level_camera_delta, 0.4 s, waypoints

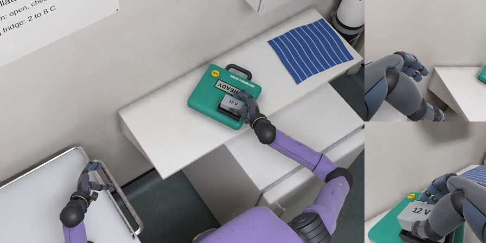R 252 1658 959, -73 55 41, 40 -15 91, 39, tips 17 13 106, 26 67 107, 7 67 107. L -216 1612 640, 68 58 45, 55 1 -84, 65, tips 16 0 106, 26 -80 107, 7 -80 107. Camera 2676, 3 88 47, 100 -3 0

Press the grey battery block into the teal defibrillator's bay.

R499509501500502501485t500524495i500484496m500491498 L500500500500500500501t500500500i500499500m500499500
